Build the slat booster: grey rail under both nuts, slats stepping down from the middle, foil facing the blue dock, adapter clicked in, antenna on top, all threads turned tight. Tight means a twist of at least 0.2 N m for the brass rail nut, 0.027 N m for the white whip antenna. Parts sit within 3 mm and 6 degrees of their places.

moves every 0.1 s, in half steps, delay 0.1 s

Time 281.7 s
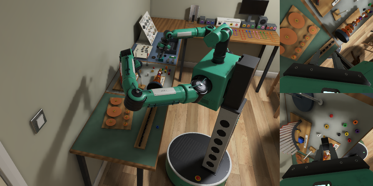C538 R544738676467592479580540546021e655687702 L498716568531593521590465526043e492680467

R501494393522418541500 L570504598545572499500e474516570
R502496391525420541500 L571504599547568502500e475526574
R500496392526422543500 L572506601550566503500e477536580
R501496396528424546500 L573504603553566503500e480538585
R500496402531428547500 L572506601555564507500e484548588
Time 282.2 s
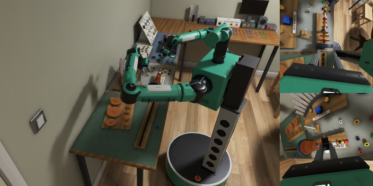C538 R544736647453582469509539592021e655691702 L518717595548582532582471451043e486687488

R501494403534432547500 L569510593555556507500e489552582
R501496408533436546500 L562518579547544505500e494550571
R502496427526450536500 L548524554529524504500e497534553
R502496448519468526500 L537526533511508502500
R501496473509484513500 L519516514
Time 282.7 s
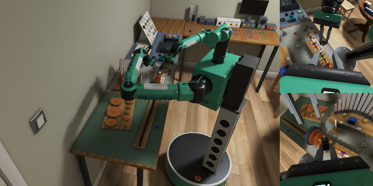C538 R544735624441571462446501584021e649694702 L534723616559571539555500417043e484697505

R502498492 L507504503
hold
R502500499500500500500
hold
hold
hold
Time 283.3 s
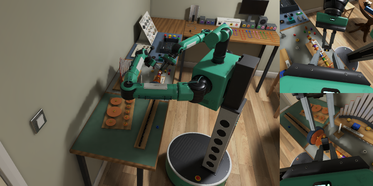C538 R544735623441570461444500583021e649694702 L535724617559571539556500417043e484697505

hold
L501500497
L499500496
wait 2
L502498499
hold
L507506503
L518518509
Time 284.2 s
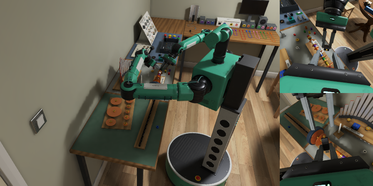C538 R544735623441570461444500583021e649694702 L535724617559571539556500417043e484697505

L525526512
L525526512
L522522512
L521520510
L516516509
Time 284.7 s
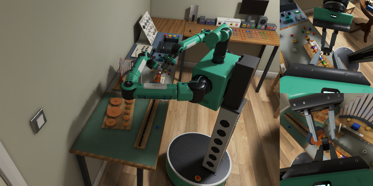C538 R544735623441570461444500583021e649694702 L541731621559571539556500417043e485701510

hold
L502500499
L501498497500498500460
L501498497500500500460
L502498499500500500460
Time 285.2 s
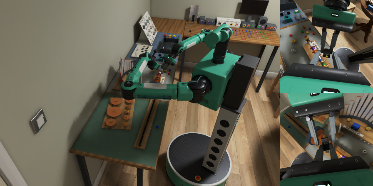C538 R544735623441570461444500583021e649694702 L542732621559571539556500417022e485701511

L502498499500500500478
hold
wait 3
R501498497500500500535
hold
hold
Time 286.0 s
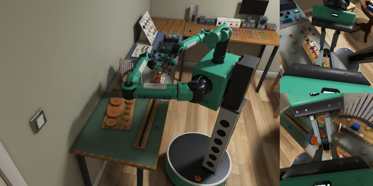C538 R544735623441570460444500583048e649694702 L542732621559571539556500417021e485701511

hold
hold
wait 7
R514482507
R530466516
R541454526503500498500
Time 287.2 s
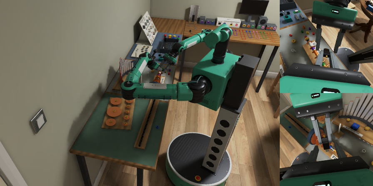C538 R546732625441571461444500583056e653693702 L542732621559571539556500417021e485701511

R544452531506500491500e542468498 L500498500497498499500
R546462537514502478500e524456496 L488500511487488499500
R545470539521502467500 L471500522476476497500e502470528
R547472541524502460500 L452502532462462497500
R548470543526504459500 L439502538452448496500
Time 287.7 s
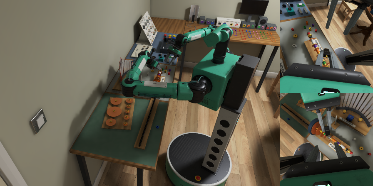C538 R560721636461588474446501584056e659682701 L534733627553578535572481434021e485695516

R552468545527504461500 L431504537447440497500
R552468545527504461500 L426504533448436498500e514444550
R549470542525504462500 L417514534452432501500e518448555
R543472536523502463500 L411524533453430502500e520462559
R530478528519502471500 L420530527457430504500e522470558
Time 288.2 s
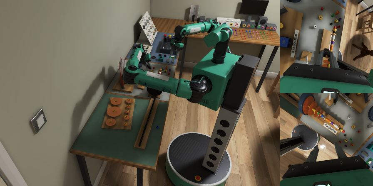C538 R573714647493600496448500586056e655671699 L512737637535591523593463502021e489682530

R519484518514502481500 L431532522460428508500
R513492508508502490500 L438536519462426508500
L438536519466424511500
L436542519470424513500e529492562
L435544517474424515500e532496565
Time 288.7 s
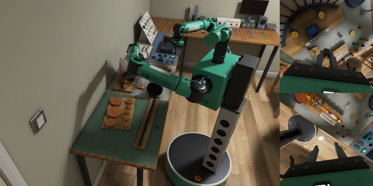C538 R575712649500600500449500586056e653668698 L496747642517598511573480565021e496677545

L435544517478424517500
L439544517481428518500
L453534512486444514500
L469522508492464510500
L487510502497482507500
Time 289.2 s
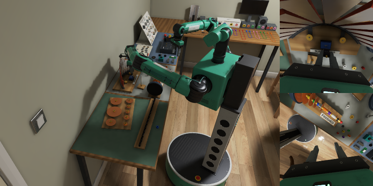C538 R575713649500600500449500586056e653668698 L481757647501600500525500597021e503681558

hold
hold
L501498497
hold
hold
L501504494501496497500
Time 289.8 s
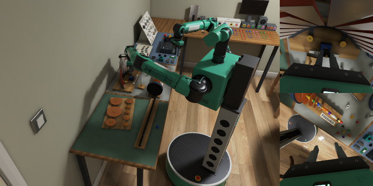C538 R575713649500600500449500586056e653668698 L481757647500600500524501597021e504681559

L500508493498494494500
hold
L501500494
hold
hold
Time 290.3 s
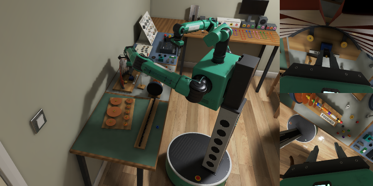C538 R575713649500600500449500586056e653668698 L481758646502600499522501598021e503682559

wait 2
L499500496
L499502496
L499504496
L499504496
L499506496
L498506497
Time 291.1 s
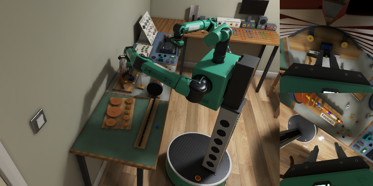C538 R575713649500600500449500586056e653668698 L481759646503600499522500598021e503683559

L499508496e507502510
L499512496e507502510
Le503510505
L499510496498500501500
hold
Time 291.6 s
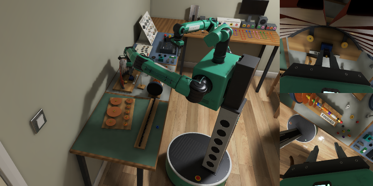C538 R575713649500600500449500586056e653668698 L481759646502600499522501598021e504682559

hold
L499502496
L499494496
hold
hold
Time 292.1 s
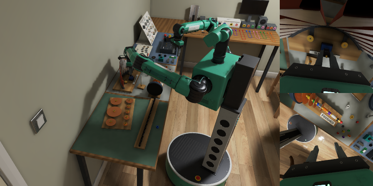C538 R574713650500600500449500586056e653668698 L481759646503600499522501598021e504682559

hold
L499494496
L498494494
L498498494
hold
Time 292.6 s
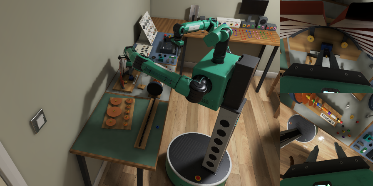C538 R575713649500600500449500586056e653668698 L480758646503600499522500598021e504682559

L497502495
L497504495
L498506497
L499508496
L498508494
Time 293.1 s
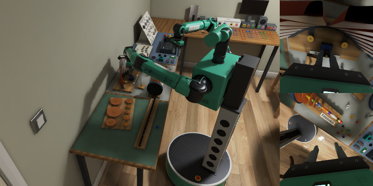C538 R575713649500600500449500586056e653668698 L481759646503600499522500598021e504683559

hold
hold
L497500495
L497496495
L497494495
hold
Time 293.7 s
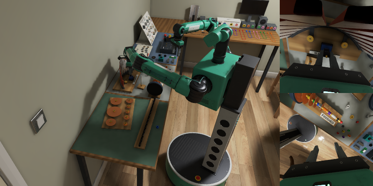C538 R575713649500600500449500586056e653668698 L480759646503600499522501598021e504683559

L498496494
hold
hold
L501500497
L503502498
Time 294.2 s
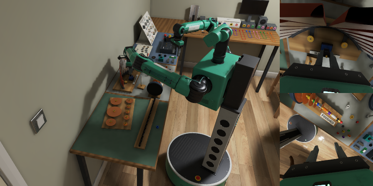C538 R575713649500600500449500586056e653668698 L480759646503600499522500598021e504682559

L503504498
L501506497
hold
hold
hold
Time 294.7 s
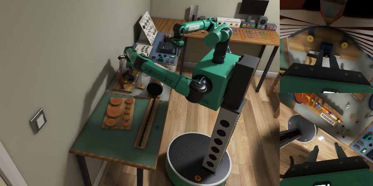C538 R575713649500600500449500586056e653668698 L481759646502600498522501598021e504683560

L501512497
L501518497
L501524497
L501530497
L501534497
L501532497
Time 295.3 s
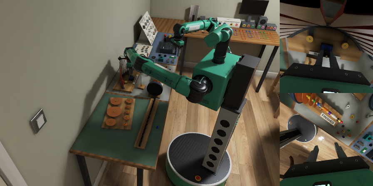C538 R575712649500600500449500586056e653668698 L481761646502600499522501598021e504684560

L501534497
hold
hold
L501536497
L501540497
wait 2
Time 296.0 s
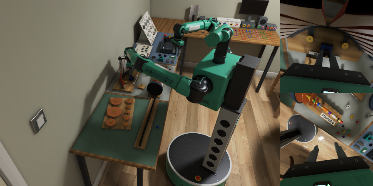C538 R575712649499600500449499586056e653668698 L481761646502600499522501598021e504685560

hold
R512500521500508500500 L502530499
R530500545500516500500 L502520499e502506503
R550500568500524500500 L502510499e502500503
R559498578500528500500 L502502499
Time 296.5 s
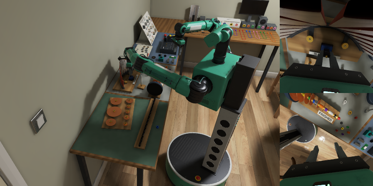C538 R583713660499600500461500592056e663671699 L481761646502600498522501598021e504684560

R552498567500524500500 L502500499
R537498545501518502500 L501500497501500502519
R519498521501510502500e527506497
Re508494497 L499498496502500499500
hold
